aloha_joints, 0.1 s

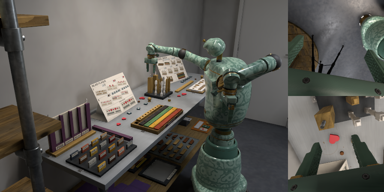R joints 117 52 -97 63 -128 125 87, 571 -445 245, 0 -1 -100, -87 50 0, 54. L joints 53 147 -56 117 153 -92 5, 175 563 275, 0 1 -100, 0 -100 -1, 110. Torso joints 279. Base. Camera 584 1799 839, 2 -94 -35, -100 -2 0
[0.930, 2.573, -0.976, 2.042, 2.670, -1.602, 0.081, 1.00, 2.046, 0.906, -1.702, 1.100, -2.227, 2.183, 1.519, 0.50, 0.279, 0.000, 0.000, 0.000]

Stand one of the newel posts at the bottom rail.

[0.930, 2.573, -0.975, 2.042, 2.670, -1.602, 0.082, 1.00, 2.066, 0.894, -1.736, 0.970, -2.233, 2.191, 1.401, 0.50, 0.279, 0.000, 0.000, 0.000]
